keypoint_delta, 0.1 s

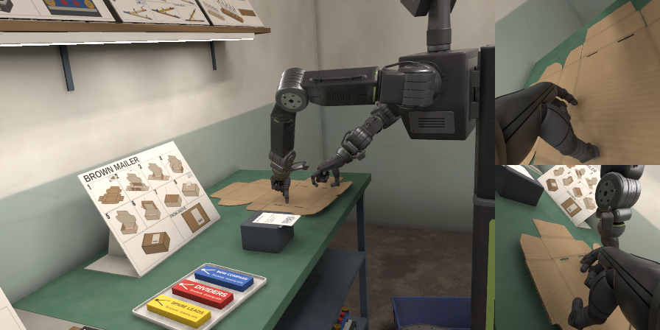R 224 466 1465, -18 98 -7, -98 -18 0, 25, tips 6 16 88, 13 70 92, 5 37 62, -8 34 55, -18 33 50. L 88 504 1527, -1 100 0, 7 0 -100, 48, tips 12 1 104, 14 -81 105, 5 -36 62, -8 -34 56, -18 -33 50. Base. Camera 517, -2 24 97, 100 9 0

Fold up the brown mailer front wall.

R538532518504500500495498499t505494502i500500500m500500500r500500499l500500500 L500517497501501516503501486t503498501i502508501m500500499r499500500l500500500 B500500500
